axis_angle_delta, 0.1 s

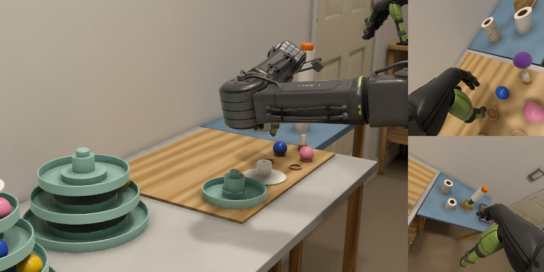R 477 -318 294, 0 0 -100, 100 0 0, 96, tips 15 -12 123, 21 106 124, 4 106 125, -13 107 122, -28 104 102. L 554 56 90, -1 1 -100, -98 20 1, 49, tips 15 -15 124, 23 -80 125, 6 -79 125, -10 -40 66, -22 -39 60. Base. Camera -483 1141 543, 73 -62 -30, -65 -76 1

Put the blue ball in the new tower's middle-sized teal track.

right position: 0.0 0.0 0.0
left position: -0.9 -3.5 -1.3; rotation: -0.38 -0.50 -0.78 0.6; thumb: 0.0 0.0 0.0; index: 0.0 0.0 0.0; middle: 0.0 0.0 0.0; ring: 0.0 0.0 0.0; little: 0.1 0.0 -0.1
base: 0.0 0.0 0.0
